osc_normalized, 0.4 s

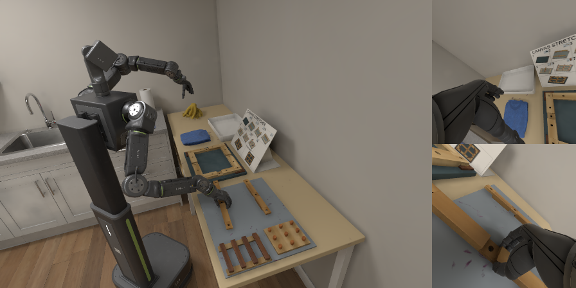R 177 -513 843, 0 0 -100, 66 -75 1, 25, tips 12 20 104, 17 57 105, 3 58 105, -11 58 102, -23 54 92. L 551 -90 1276, 0 0 -100, -100 0 0, 81, tips 13 10 103, 18 -89 104, 3 -90 105, -11 -90 102, -24 -88 86. Base. Camera -558 -986 1682, 74 48 -48, 50 -86 -8

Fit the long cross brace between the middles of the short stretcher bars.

[0.000, -0.008, 0.070, 0.003, 0.004, 0.006, 0.76, 0.000, 0.000, 0.000, 0.000, 0.000, 0.000, 0.000, 0.000, 0.000, 0.000, 0.000, 0.000, 0.000, 0.000, 0.000, 0.002, -0.001, -0.001, 0.000, 0.000, 0.000, -1.00, 0.000, 0.000, 0.000, 0.000, 0.000, 0.000, 0.000, 0.000, 0.000, 0.000, 0.000, 0.000, 0.000, 0.000, 0.000, 0.000, 0.000, 0.000]
